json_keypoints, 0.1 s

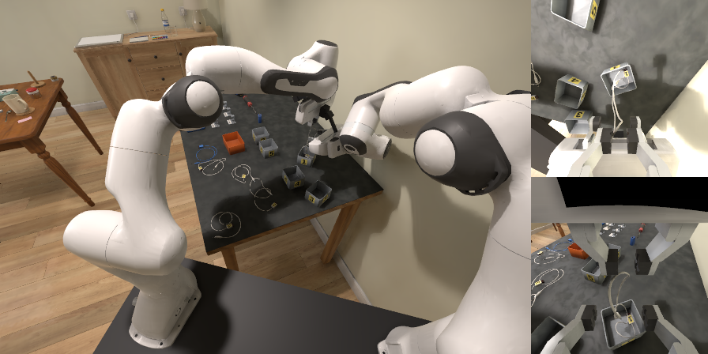R 690 -6 165, 50 81 -31, 85 -53 0, 50. L 712 17 215, 0 0 -100, 85 -52 0, 16. Camera -87 19 714, 66 16 -73, 24 -97 0
{"right": {"points": [629.8, -102.6, 202.2, 660.3, 12.7, 164.9, 719.8, -24.2, 165.0]}, "left": {"points": [712.3, 17.5, 334.5, 727.6, 7.9, 214.5, 697.0, 26.8, 214.5]}}

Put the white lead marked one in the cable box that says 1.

{"right": {"points": [629.6, -102.1, 202.1, 660.2, 13.2, 164.8, 719.7, -23.8, 164.9]}, "left": {"points": [712.4, 17.8, 334.5, 727.7, 8.2, 214.5, 697.0, 27.1, 214.5]}}
